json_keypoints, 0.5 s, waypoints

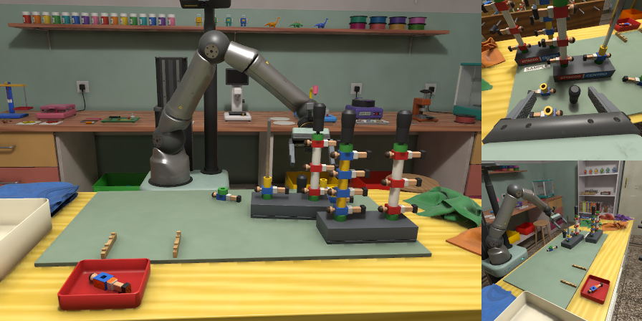R 352 455 107, 81 -9 -57, -12 -99 0, 103. Base. Camera 1364 186 393, -96 6 -27, 6 100 1
{"arm": {"points": [254.0, 465.9, 175.4, 358.8, 515.8, 106.7, 344.5, 393.3, 106.6]}, "base": [0.0, 0.0, 0.000]}

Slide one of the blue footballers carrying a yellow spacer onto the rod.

{"arm": {"points": [222.1, 518.7, 146.7, 326.8, 568.6, 77.9, 312.5, 446.1, 77.8]}, "base": [0.0, 0.1, 0.000]}
